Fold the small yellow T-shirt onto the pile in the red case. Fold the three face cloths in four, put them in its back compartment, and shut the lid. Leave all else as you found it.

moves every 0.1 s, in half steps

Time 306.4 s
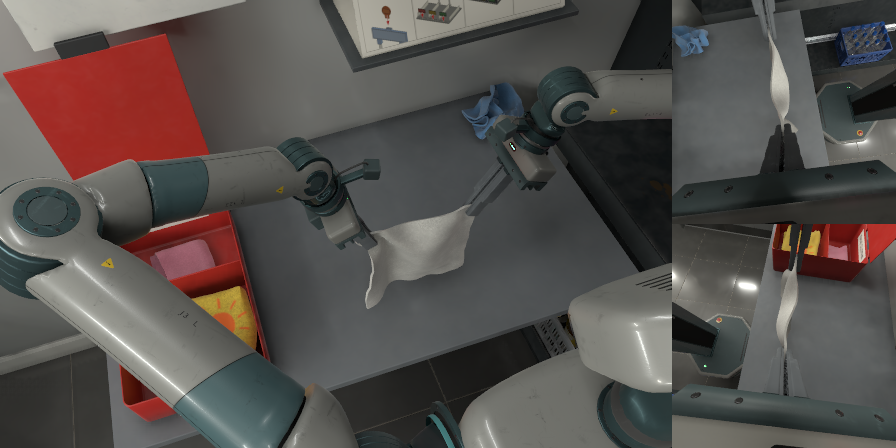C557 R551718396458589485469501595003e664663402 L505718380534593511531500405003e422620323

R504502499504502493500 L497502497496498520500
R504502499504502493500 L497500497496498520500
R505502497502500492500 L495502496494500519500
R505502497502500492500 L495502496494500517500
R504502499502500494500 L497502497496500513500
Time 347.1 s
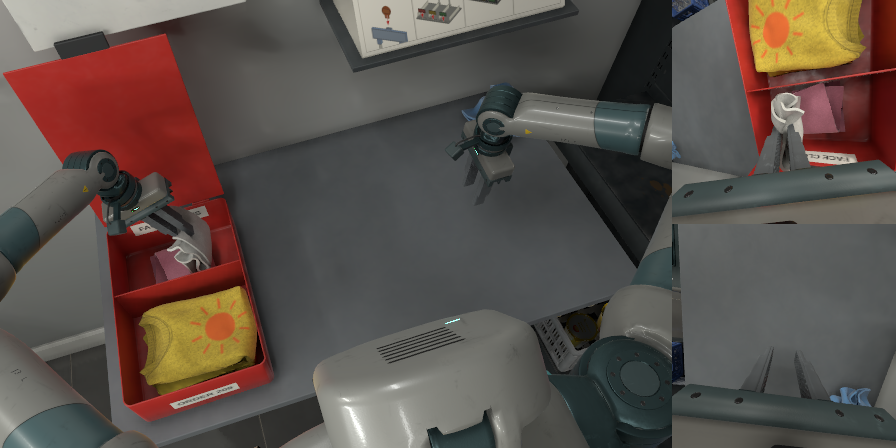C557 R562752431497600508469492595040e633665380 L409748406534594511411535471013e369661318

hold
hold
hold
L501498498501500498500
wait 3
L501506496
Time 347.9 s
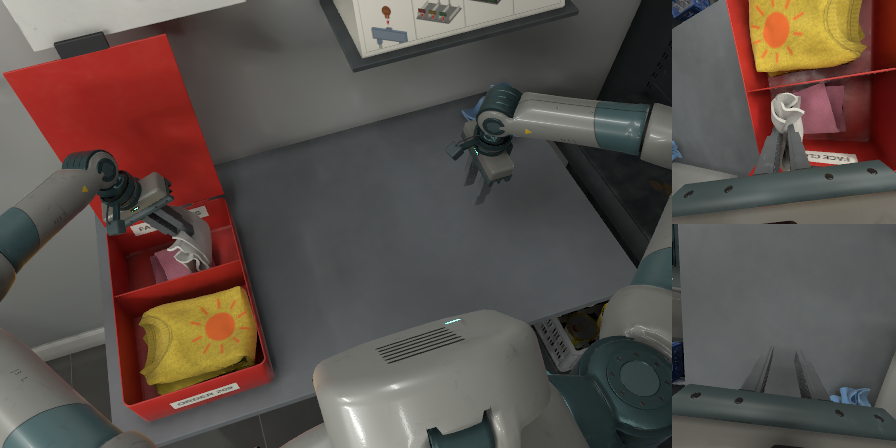C557 R562752431497600508469492595040e633665380 L409748406534593511411536471013e369662318

L501516496
L501526498501500498500
L499534497
L498536499
L499536497501500498500
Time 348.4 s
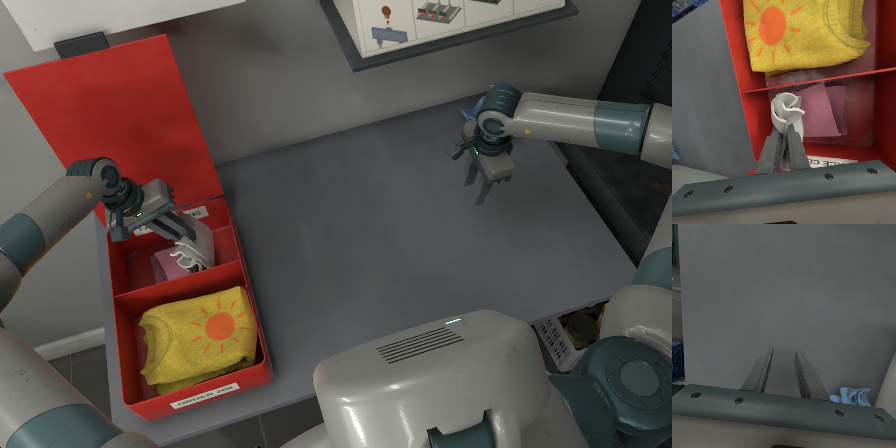C557 R562752431497600508469492595040e633665380 L409753406535593511412537471013e370665318

L495532496501500496500
L490528493504500495500
L482526490504500495500
L474524490504500495500
L470522488502500494500
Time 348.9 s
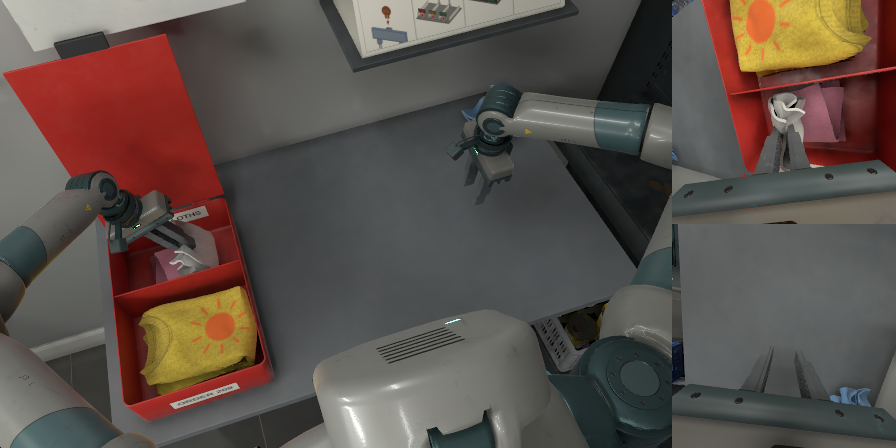C557 R562752431497600508469492595040e633665380 L407760405537592512412539472013e369670317

L470524488
L470524488501498496500
L473524487
L472524489
L476524490501500498500
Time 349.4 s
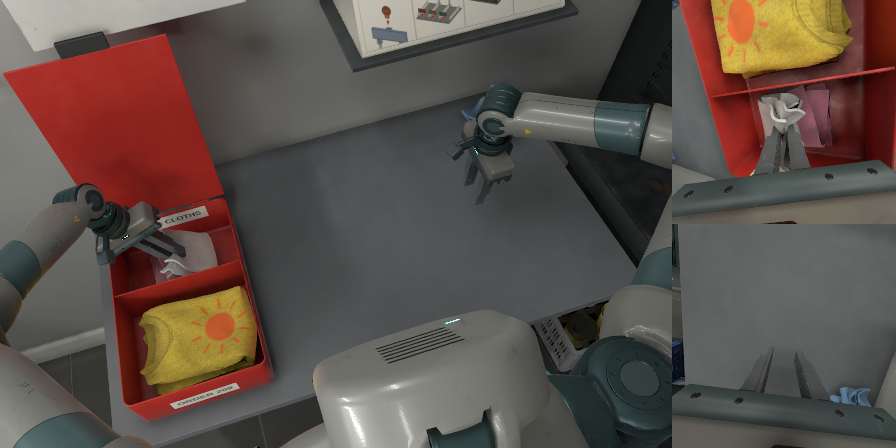C557 R562752431497600508469492595040e633665380 L400765403540591513414542472013e368674314

L478528491
L480528491e508516507
L484526491
L488520492
hold
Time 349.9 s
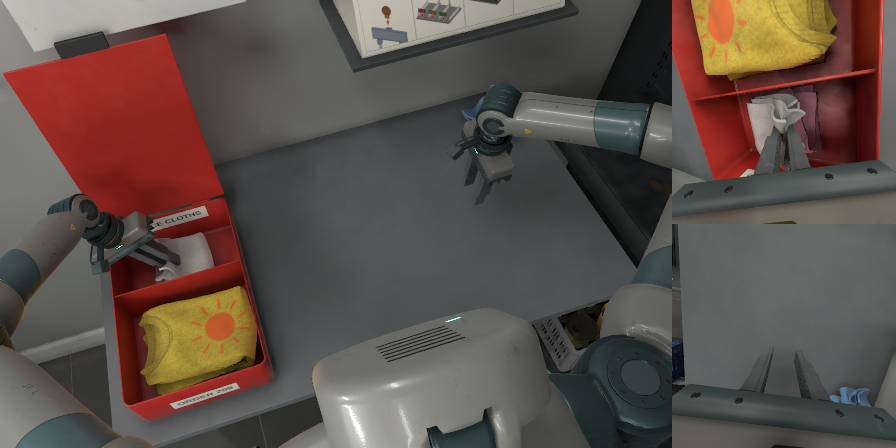C557 R562752431497600508469492595040e633664380 L396772402540591513414542472013e369677314

hold
hold
L495498496499500504510
L491496495498500506519
L487494494498500508500
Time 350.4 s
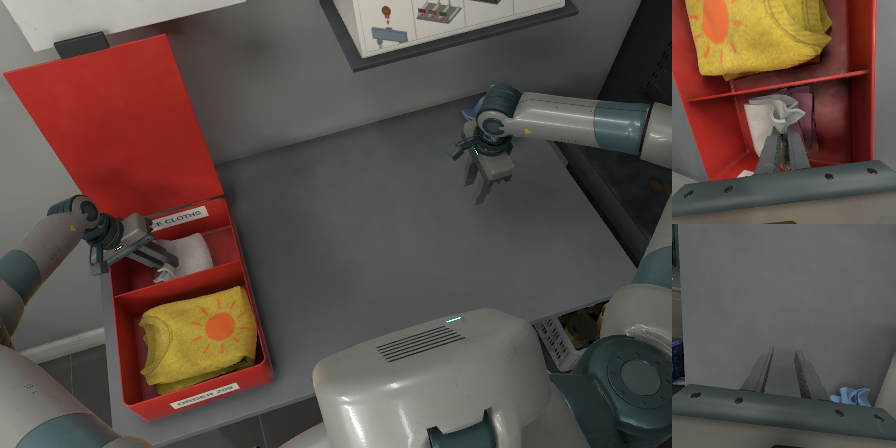C557 R562752431497600508469492595040e633664380 L394772401538592513413540472013e369677314

L487494494498500508526
L487494494497500510500
L489496494497500510534
L491494495497500510500
L491494495497500510507
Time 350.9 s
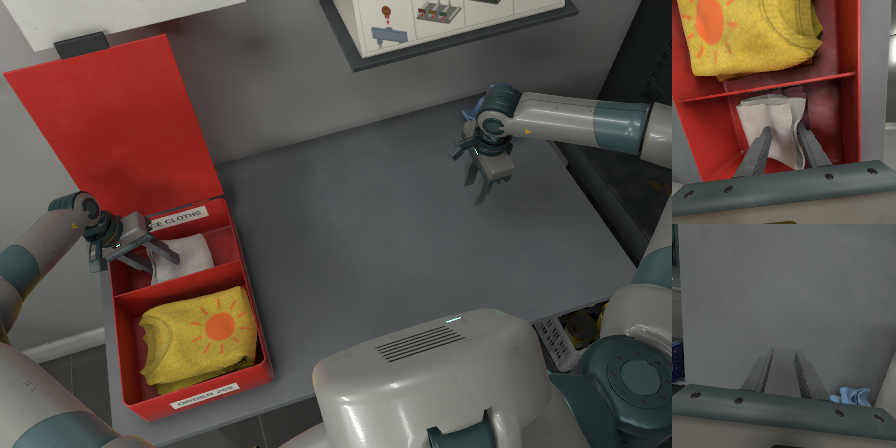C557 R562752431497600508469492595040e633664380 L392772400533594511411535471047e368675314

L491492495497500510500
L493494496497500510500
hold
L499496497
hold
hold
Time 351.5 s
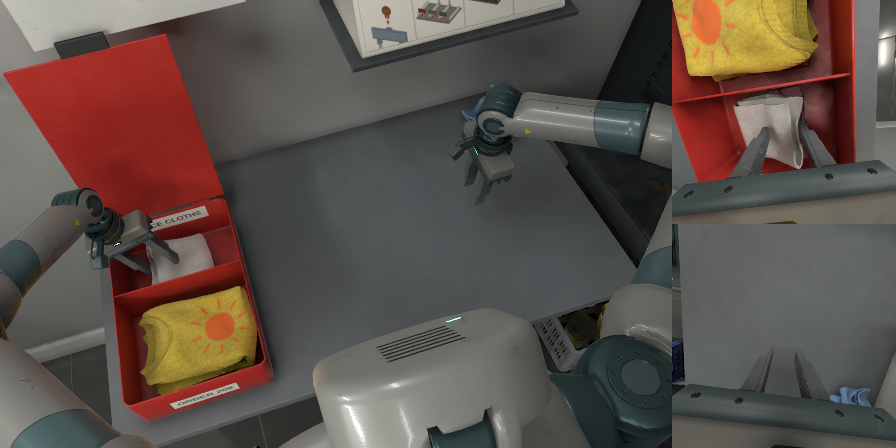C557 R562752431497600508469492595040e633664380 L390771400528596509409529470054e369673315

L499486496499500502500
L497474495499500504503
L497456497498500506500
L497446497498500508500
L498438499497500510500
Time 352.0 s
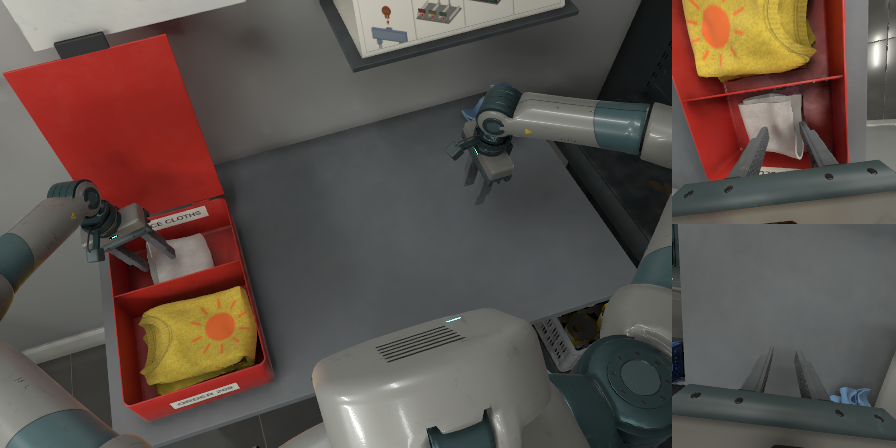C557 R562752431497600508469492595040e633664380 L390764400524597508408525470057e368669315

L500438500496500511500
L503438503496500513500
L506438506496500513500
L511438512496500513500
L514440515496500513500e523456533
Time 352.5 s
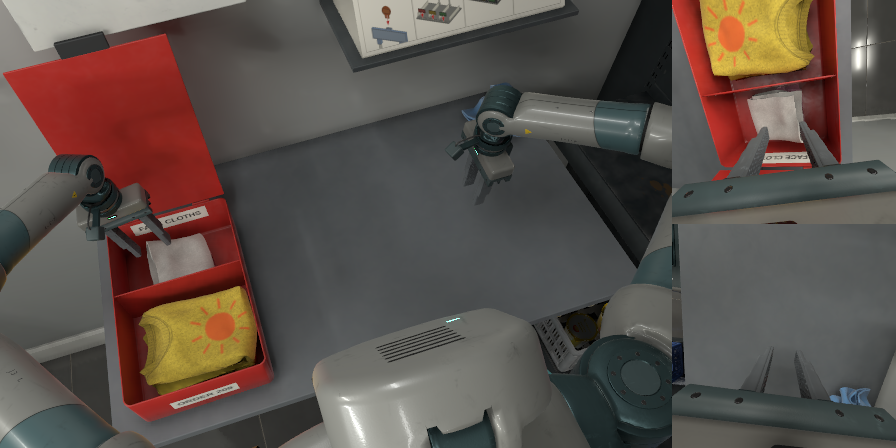C557 R562752431497600508469492595040e633664380 L391751402515599505406516469057e368660316

L517442518494500513500
L521444521494500513500
L519452519496500511500
L514462515498500508500
L508478507
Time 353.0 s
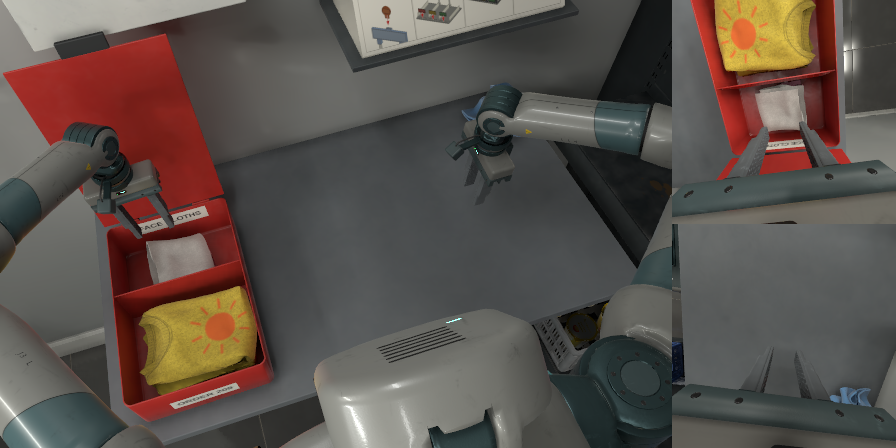C557 R562752431497600508469492595040e633665380 L394741406507600502405507469057e373652323

hold
hold
hold
B500499500
B501492500
B502479500
